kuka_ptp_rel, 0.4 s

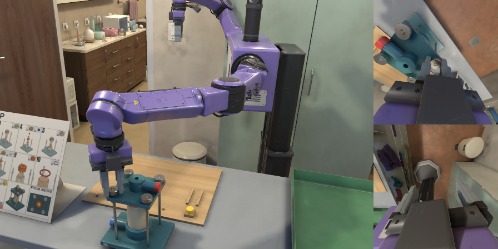R joints 158 56 60 116 88 127 -171, 360 -225 399, 0 0 -100, 0 -100 0, 94. L joints 106 76 74 48 -50 -113 125, 446 705 182, 0 0 -100, 90 44 0, 25. Torso joints 791. Base. Camera 234 1396 676, 4 -91 -41, -100 -6 3

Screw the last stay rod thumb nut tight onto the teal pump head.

L: PTP_REL {A1 -0.81, A2 0.01, A3 1.11, A4 -0.16, A5 -0.08, A6 -0.34, A7 -48.45}
L: GRIP(0.2)
